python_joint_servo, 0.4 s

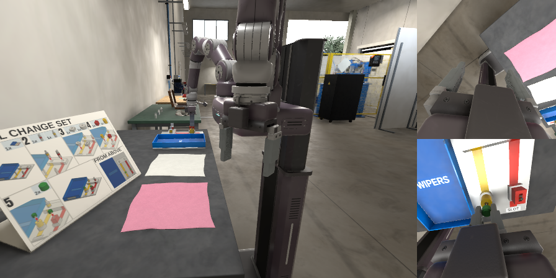R joints 68 48 17 93 0 22 -65, 216 -572 939, 0 0 -100, -5 -100 0, 21. L joints 67 6 15 146 1 12 -27, 141 373 1070, 1 1 -100, 64 -77 0, 94. Torso joints 834. Base. Camera 265 749 1236, -11 -95 -29, -99 12 1
right.servo_j([1.186, 0.837, 0.294, 1.616, 0.007, 0.391, -1.140])
right.gripper.move(0.021)
left.servo_j([1.161, 0.109, 0.266, 2.553, 0.011, 0.204, -0.478])
left.gripper.move(0.094)
torso.move(0.834)
base.move(0.000, 0.000, 0.000)

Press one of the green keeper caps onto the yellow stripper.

right.servo_j([1.182, 0.875, 0.306, 1.594, -0.005, 0.357, -1.126])
right.gripper.move(0.000)
